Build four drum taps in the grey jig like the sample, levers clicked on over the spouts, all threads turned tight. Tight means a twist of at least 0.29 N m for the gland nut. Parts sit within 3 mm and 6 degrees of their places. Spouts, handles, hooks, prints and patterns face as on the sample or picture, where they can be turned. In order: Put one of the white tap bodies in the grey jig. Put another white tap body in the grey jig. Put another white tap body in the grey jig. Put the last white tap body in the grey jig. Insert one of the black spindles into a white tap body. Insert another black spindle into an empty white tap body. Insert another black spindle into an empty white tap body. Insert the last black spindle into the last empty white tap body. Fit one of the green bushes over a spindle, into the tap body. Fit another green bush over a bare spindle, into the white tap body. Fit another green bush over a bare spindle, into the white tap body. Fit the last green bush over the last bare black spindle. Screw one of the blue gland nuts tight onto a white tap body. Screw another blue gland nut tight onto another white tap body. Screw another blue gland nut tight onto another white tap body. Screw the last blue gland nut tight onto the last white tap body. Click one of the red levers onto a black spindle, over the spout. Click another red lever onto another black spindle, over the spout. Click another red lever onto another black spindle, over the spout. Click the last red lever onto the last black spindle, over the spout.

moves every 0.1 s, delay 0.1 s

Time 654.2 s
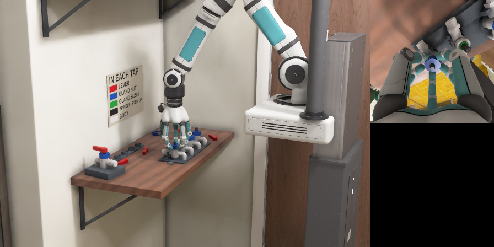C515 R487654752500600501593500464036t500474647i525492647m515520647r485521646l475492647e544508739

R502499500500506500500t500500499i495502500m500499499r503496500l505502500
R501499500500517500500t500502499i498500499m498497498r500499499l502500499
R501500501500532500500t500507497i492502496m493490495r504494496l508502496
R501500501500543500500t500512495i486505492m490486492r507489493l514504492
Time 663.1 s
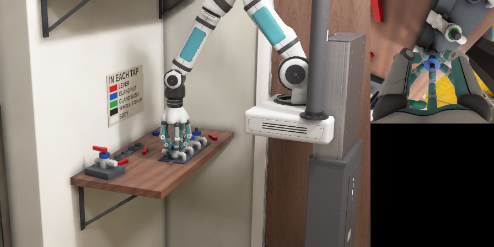C515 R487654751500600501562500422032t500475646i524492647m514519647r486519646l478493647e544508739

R501500501500552501500
R502500501500552501500
R502500500500552500500
R502500500500552500500i494502498
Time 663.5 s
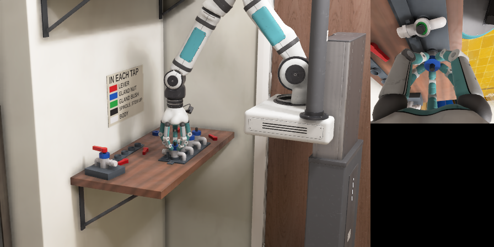C515 R487655751500600501490501400031t500476647i523492646m514518647r487519647l478493646e544508739

R501501501500551500500
R502500501500551500500
R502500500500552500500
R502501500500552501500
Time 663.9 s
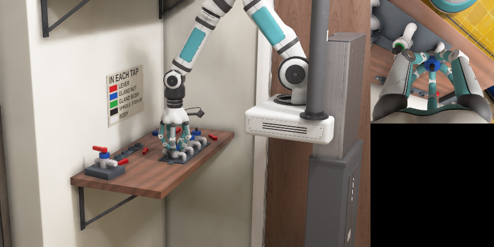C515 R487655751500600501424501435031t500476647i523492646m514519647r487519647l478493646e544508739

R501500501500552501500
R501500501500552500500
R501501500500551500500
R501500500500551501500
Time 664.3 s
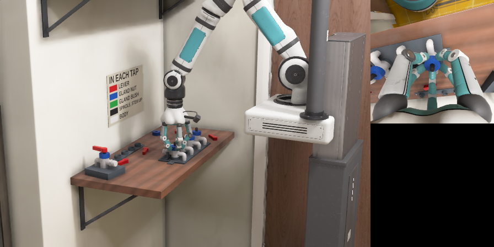C515 R487655752500600501400500507031t500476647i523492646m514518647r487519647l478493646e544508739

R502500500500552501500
R501501500500552500500
R501501500500552500500
R501500500500551501500
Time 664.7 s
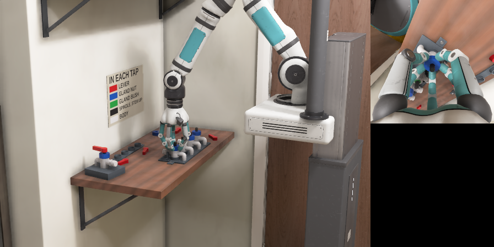C515 R487655751501600501433500574031t500476647i523492646m514518647r487519647l478493646e544508739

R501500500500551501500t500506497m494493496l506501498
R501501501500552500500
R501501501500552500500
R502500500500552501500
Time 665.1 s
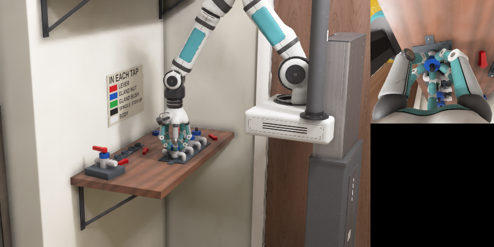C515 R487655751501600501503499600031t500475647i523491646m515517647r488519646l478494646e543508739

R502500500500548501500i495505498m491496497r502492497l506497498
R502500500500543500500i496507498m489498497r500491497l507495498
R501500501500530500500
R501500501500514501500i497511497r498490497l508495497
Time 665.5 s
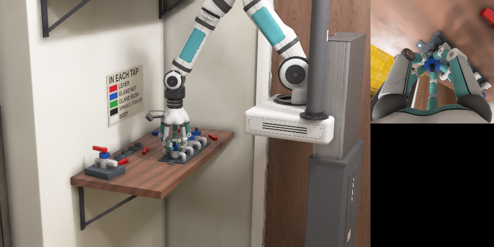C515 R487655751501600500564499577030t500475646i522488647m515517647r491520646l477495646e544508739

hold
R501500500500501500500i496505498l507497498
hold
Ri496503498m494497497r499492498l507498498
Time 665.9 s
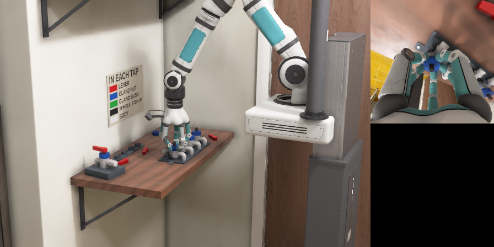C515 R487655751500600500568499573030t500474647i523494646m514517647r491520646l477494647e544508739

Rt500504499i498501499m496499499r499496499l504499499
R502499501500502500500t500499500i501500500m501500500r501500500l500501500
R502498501m500501500r499500500
Rm500501500r499501500l499500500
R501498500500494500500t500500499i501500500m500502500r498501500
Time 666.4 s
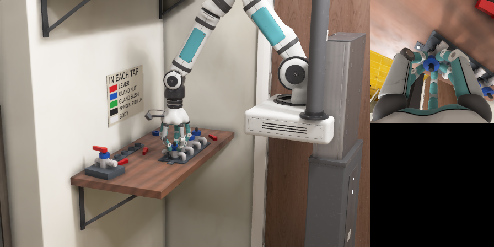C515 R488655752501600501570499572032t500473647i524493647m515517647r491521646l476494647e544508739

R501498500500483500500t500499500i502500500m501502500r498501500l499499500
R501498500500470501500t500495500i505498500m503505500r496504500l496498499
R501498500500460500500m503506500r494504500l496497499
R501499501500456500500t500498500r494503500
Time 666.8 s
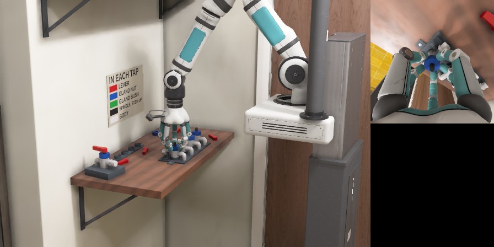C515 R488655751500600501550499587037t500471647i526493647m516519647r489522646l474493647e544508739

R501499501500454500500r495501500l498498500
R501499501500453500500
R501499500500453500500
R501499500499465500500
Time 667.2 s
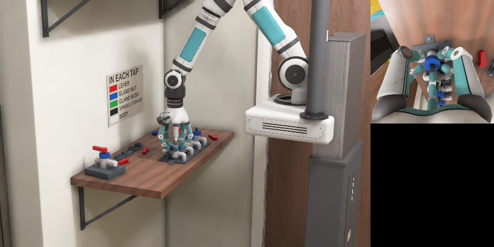C515 R488654752500600501485499599045t500469647i529491647m518524647r483525646l471491646e544508739

R501499500500484500500
R501499501500496500500
hold
hold
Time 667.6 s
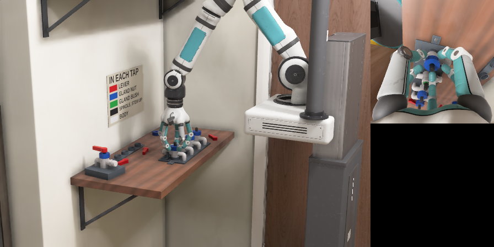C515 R487654751500600501454499589045t500469647i529491647m519524647r482525646l471491646e544508739

Rt500501500i499500500m499499500
R501500500500499500500t500505500i496501500m497497500r502497501l503501501
R501501500500498500500t500506500i495501500m496496500l504501501
R501501500500500500500t500506500i495501500m496495500r503496500l505501500
R502500500500502500500t500506500i495501500m496495500r503495500l506502500
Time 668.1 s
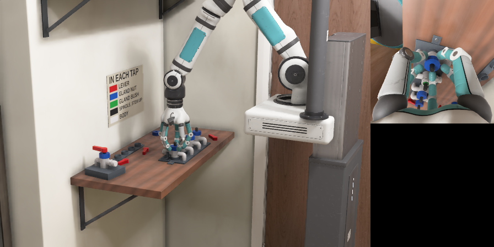C515 R487655751500600500453500588040t500473647i527492647m516522647r483523647l472491647e544508739

R502499500500504500500t500506500i495502500m496495500r503495500l506502500
R501499501500508500500t500501500i495502500m499499500r503495500l505502500
R501499501500522500500t500503499i498501499m497497498r502497499l503501499
R501500501500534500500t500507496i493502496m494493495r504493496l507502496
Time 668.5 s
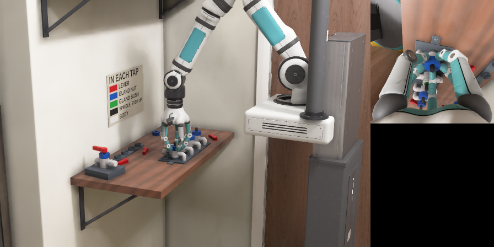C515 R487655751500600501459500591033t500476648i523492648m515519648r486520648l477493648e544508739

R501500501500536501500t500508496i492504496m492492495l508501496
R502500500500532501500i493505496m490494495l508499496
R502500500500533500500i494507497m489496496r500493497l509496497
R501500501500534500500i495510496m488497496l509494497
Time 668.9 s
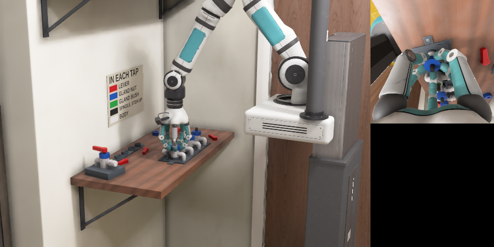C515 R487655751500600500506500600031t500477647i521489647m517517647r489520647l477497646e544508739

R502500501500522500500r497490497
R502500501500509500500
hold
hold
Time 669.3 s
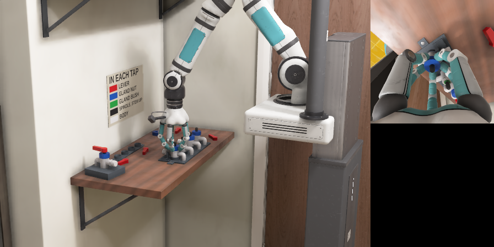C515 R487655751500600500537500593031t500476647i522491646m516516647r487519646l477495647e543508739

R502501501500502500500t500509496i493509496m487497495r501490496l512496495
R502501501500504500500t500514494i487511493m482492492r505485493l518497492
R502501501500510500500t500518491i482512489m479488488r509481489l523498488
R502501501500517500500m478488488l524498488
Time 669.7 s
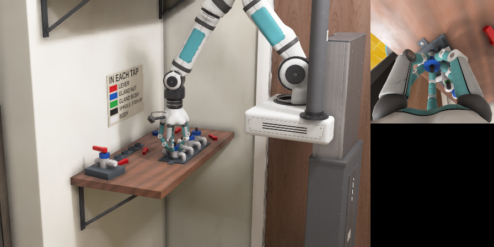C515 R487655751500600500539500592030t500477647i521492646m516516647r487519646l477495646e543508739

R502501501500523500500i482513489l524497488
R502501501500528500500m478489488
R503501501500528500500
R503501501500524500500i483515489m476491488r506480490l525493488
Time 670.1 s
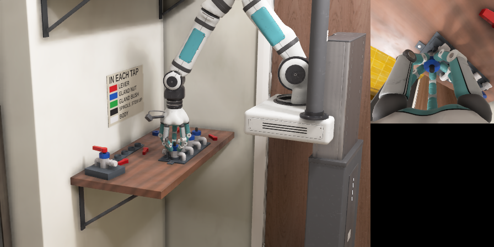C515 R487655751500600500565500576029t500477647i520490646m517515646r488519646l477496646e543508739

R503501501500515500500i484517489m474492488l526491488
Ri485519488m474492488r503479490l526489487
R502501501
Ri485522488m480489489r501479491l525490488
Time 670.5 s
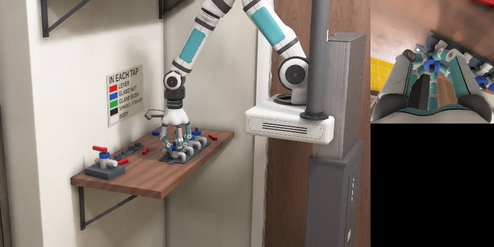C515 R487655751500600500579500561029t500477647i520488646m513518646r491519646l477497646e543508739

R502501501500500500500t500514493i486514491m488489492r504486493l520497491
R502500501500489500500t500505498i495505498m495497498r500494498l507498498
R502499502500479500500t500499500i500499500m501500500r500501500l499500500
R502499501500484500500r500501500
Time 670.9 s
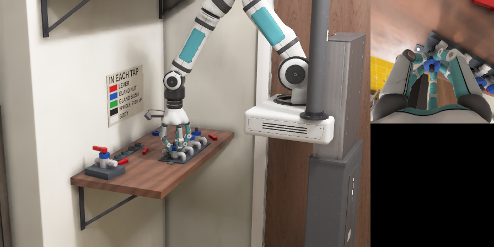C515 R487655751500600500574500567029t500476647i520488646m512518647r490519646l477496646e543508739

Rt500499500i501499500m501500500r501501500
Rm501500500r500501500l500499500
Rt500497499i503500499m502502499r499502499l498498499
Rt500493499i507500500m505506499r495505500l494496500
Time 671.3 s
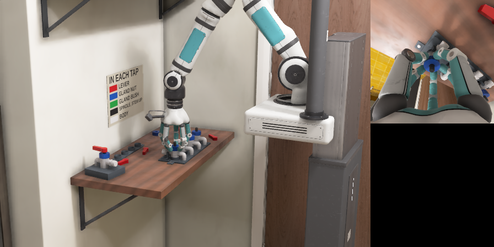C515 R487655751500600500564499577033t500474648i522487647m514520647r489521646l475496647e543508739

Ri509501500m505506499r494505500l493495500
Rt500497500i506502501r494503501l496496501
Ri502502500m501502500
R501497501t500501500i500502500
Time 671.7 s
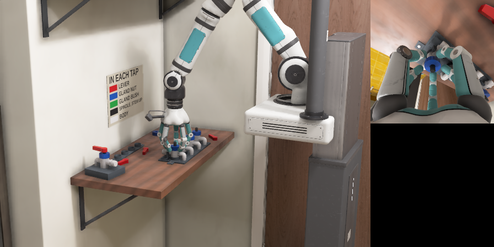C515 R487655751500600500564499577046t500468647i529488646m518525646r484525646l470492647e543508739

R501492502500504500500r499500500
R500484505500514500500
R499478512500516501500
R497476523500501501500
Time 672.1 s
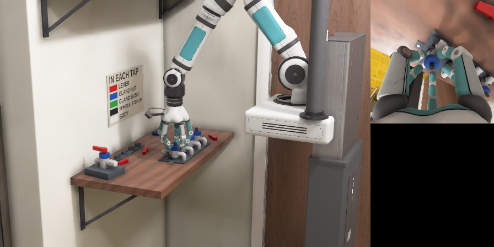C515 R487652752500600500571499571047t500469647i530490647m518525646r482525646l470491647e546507739

R494479534500485500500
R491485543500474499500
R490491549500468499500
R490496552500464500500
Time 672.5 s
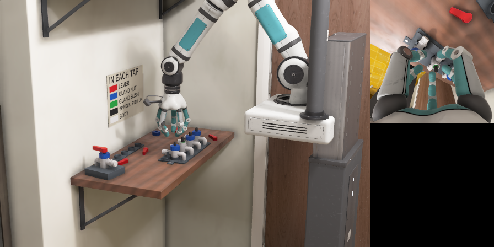C515 R484644766500600500559500581047t500469647i530490647m518525646r482525646l470491647e549505744

R490498553500462500500
R490499553501460500500
R490499553501458500500
R490499553500458500500
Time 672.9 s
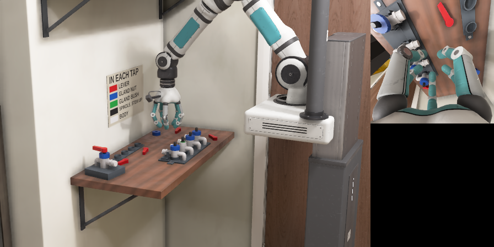C515 R479643788500600500507500600047t500469647i530490647m518525646r482525646l470491647e545510754

R490500553500458500500
R490502553500459501500
R490506551501461501500
R491511548501464500500
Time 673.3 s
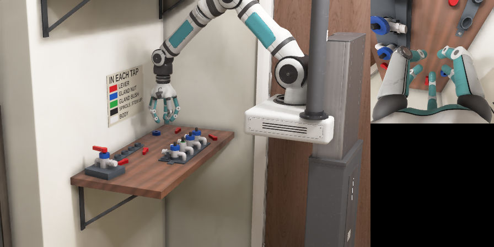C515 R474643811500600500448501585047t500469647i530490647m518525646r482525646l470491647e541519765

R492517541501468500500
R494522532500474500500
R497523522500479500500
R498520512501485501500
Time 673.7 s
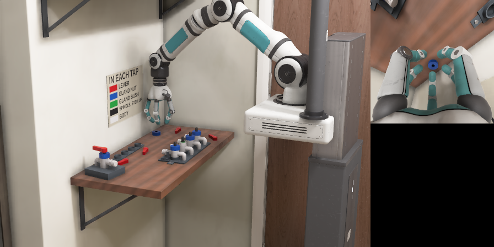C515 R471650829501600500415501552047t500469647i530490647m518525646r482525646l470491647e536531775

R499515506501491501500
R500508502501496500500
R501504500500498500500
hold
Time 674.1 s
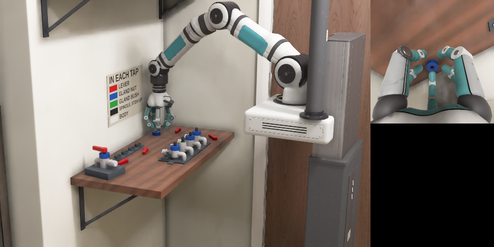C515 R470658833500600500408500538047t500469647i530490647m518525646r482525646l470491647e534537779

hold
hold
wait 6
R501503499
R501507499
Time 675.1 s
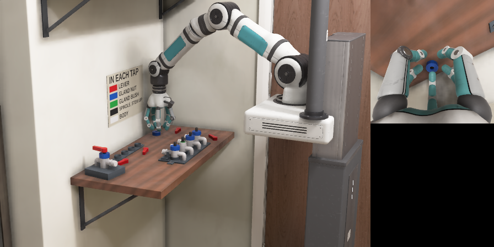C515 R470658833500600500407500537047t500469647i530490647m518525646r482525646l470491647e534537779

R501510500
R501509500
R501506500
R501503500
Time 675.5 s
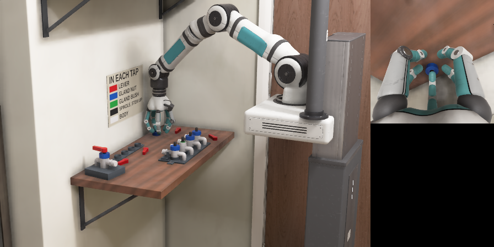C515 R470662833500600500407500537047t500469647i530490647m518525646r482525646l470491647e533539779

R501501500
R502500499
R506499496
R511499493
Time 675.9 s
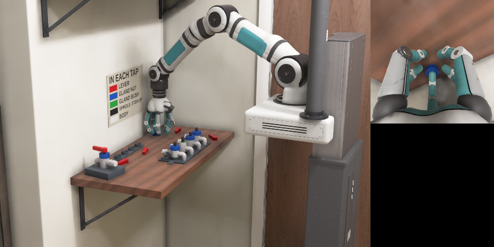C515 R470663833500600500407500537047t500469647i530490647m518525646r482525646l470491647e533540780

R513499492r499500501
R512499493
R508499495
R503499498
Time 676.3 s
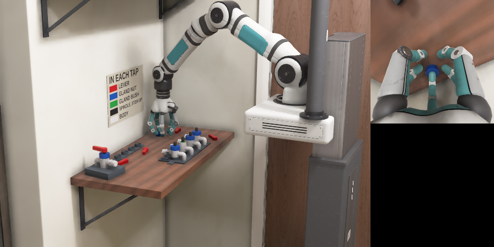C515 R474663830500600500407500537047t500469647i530490647m518525646r481526647l470491647e535536778

R501496500
R501493500r500500499
R501491500
R500491501
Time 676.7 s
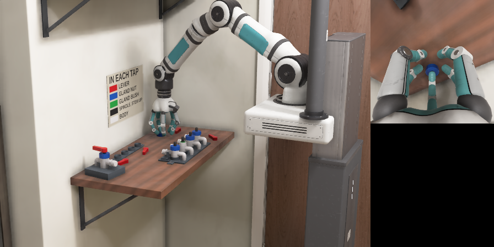C515 R475662830500600500407500537047t500469647i530490647m518525646r481525647l470491647e535535778

R497494505
R495497508
R494499511
R493499513
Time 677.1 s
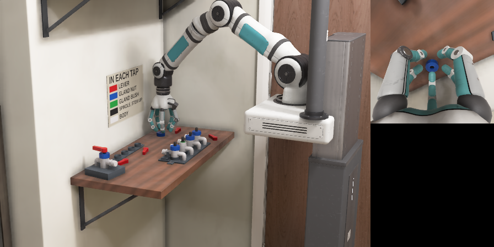C515 R474659831500600500407500537047t500469647i530490647m518525646r481525646l470491647e535535778

R494499511
R496499507
R499499503
R501499501
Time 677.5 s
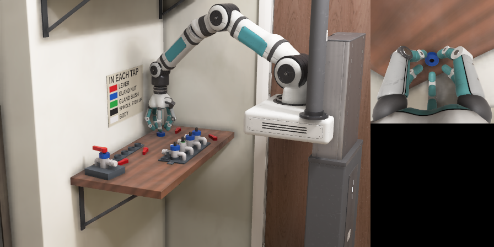C515 R471659836500600500407500537047t500469647i530490647m518525646r481525646l470491647e534539780

hold
hold
hold
R501503500
R501507500
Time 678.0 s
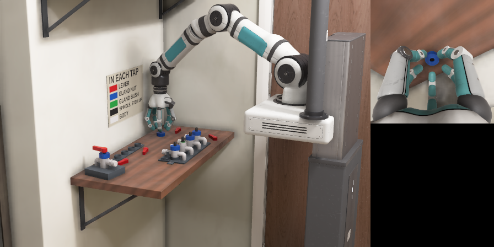C515 R471659836500600500407500537047t500469647i530490647m518525646r481525646l470491647e534539780

R501510500
R501510500
R501508499
R501505500
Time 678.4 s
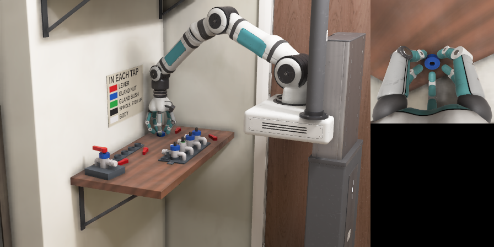C515 R471664836500600500407500537047t500469647i530490647m518525646r481525646l470491647e533541781

R501502500
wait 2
Rt500503499i499501500r501500500l503500499
R501500500t500506499i496502500m498497500r503497500l506501499
Rt500505500l506501500
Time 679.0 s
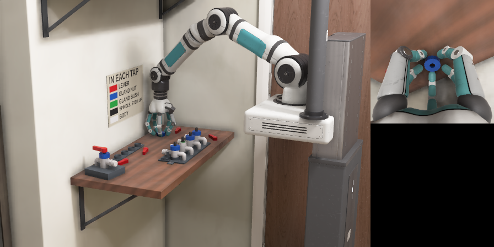C515 R471665836500600500407500537047t500469647i530490646m518525646r481525646l470491647e533542782

Rt500504500i495502500r502497500l504502500
Rt500504500i495501500m498497500r502497500l504502500
R501499499t500505500i495501500m498497500r502497500l505502500
Ri495501500m498497500r502497500
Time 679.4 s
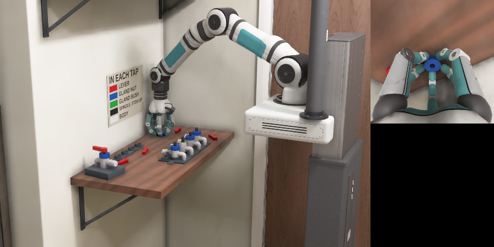C515 R471665836500600500407500537037t500475646i525492647m516523646r484522646l476492647e533543782

Rt500500501i499500500m498497500r502496500l502500500
R501498500t500503499i495502498m498497499r502497499l505501498
R501495500500499500500t500508496i489504494m494491495r506491495l511503494
R501485498500492500500t500513493i482506490m490487491r510487491l517506490
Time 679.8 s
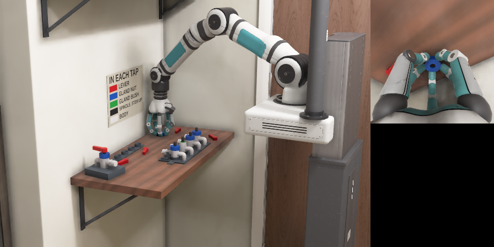C515 R471665836500600500407500537033t500477647i523493647m515521647r485520647l478493647e533542782

R502475495500483500500t500513493i481506490m490486491r511486491l518506490
R504467490500474500500
R506463484500467500500t500511494
R509466477500461500500i482505491l516506491
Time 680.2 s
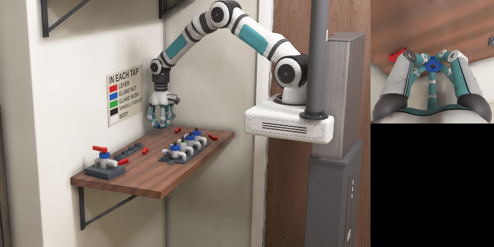C515 R472654833500600500400500508031t500479646i522493646m515520646r486519646l479493646e535536779

R510472472500458500500
R511480469500457500500
R512487467500457499500
R513493466500457499500
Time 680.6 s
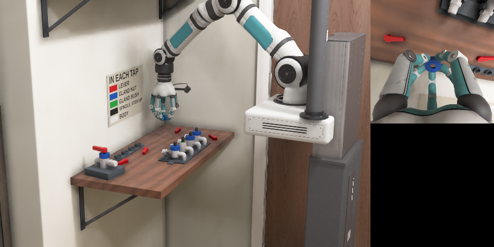C515 R476643821500600501414500449031t500479646i522493646m515520646r486519646l479493646e541522770

R513496466499457500500
R513498466499457500500
R513499466500458500500
R513499465500458499500i482504490m490487492r511487492
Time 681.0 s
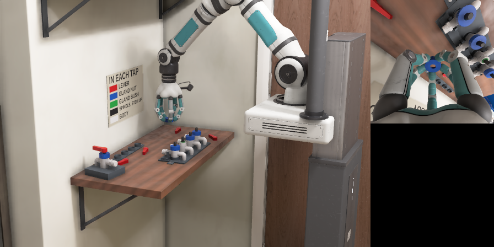C515 R481642806500600501462500407031t500479646i522493646m515520646r486519646l479493646e545514762

R513499465500457499500
R513499464500457500500
R514500463499457500500
R515501462499458500500
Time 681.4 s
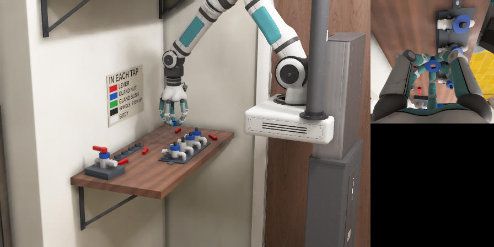C515 R487642791500600501525501403031t500479646i522493646m515520646r486520646l479494646e549509755

R515501462500460500500
R514502464500465500500
R512504469499470499500
R509505477499478499500
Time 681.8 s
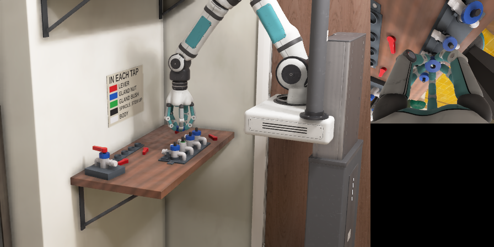C515 R492643775500600501573501431031t500479646i522493646m515520646r486520646l479494646e553504747

R507505484500485500500
R505504491500492500500
R503502495499496500500
hold
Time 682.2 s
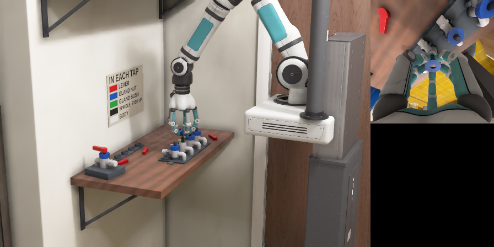C515 R494646768501600501585500447031t500479646i522493646m515520646r486520646l479494646e554503744

hold
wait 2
Ri482504490m489487491l516504491
hold
hold
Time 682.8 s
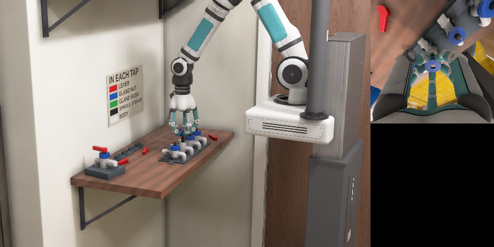C515 R494646768500600500585500448031t500479646i522493646m515520646r486520646l479494646e553503744

hold
hold
R502500501
Rm489488492r512488491l516505491
hold
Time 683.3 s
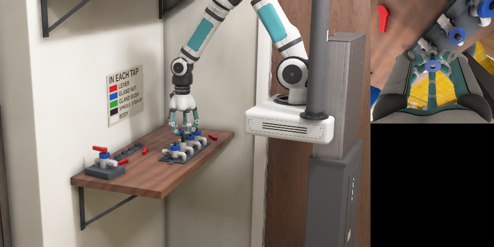C515 R495646768500600500585500448031t500479646i522493646m514520645r486519646l479493646e553503745

hold
R500503502
R500508503
R500511502
